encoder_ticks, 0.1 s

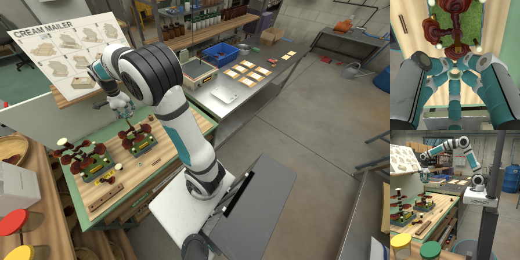R joints -2 20 95 0 65 65, 602 17 315, 0 -1 -100, 45 -89 1, 19, tips 0 -18 146, 17 -6 146, 10 14 145, -11 14 146, -17 -6 146. Torso joints 720. Base. Camera -9 133 856, 39 -44 -81, -74 -67 0
2027,2278,3130,2044,2784,2790,19,0,-18,146,17,-6,146,10,14,145,-11,14,146,-17,-6,146,720,0,0,2048

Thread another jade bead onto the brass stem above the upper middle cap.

2009,2293,3108,2053,2791,2791,5,0,-13,143,9,-3,142,6,9,143,-7,8,142,-10,-3,142,720,0,0,2048
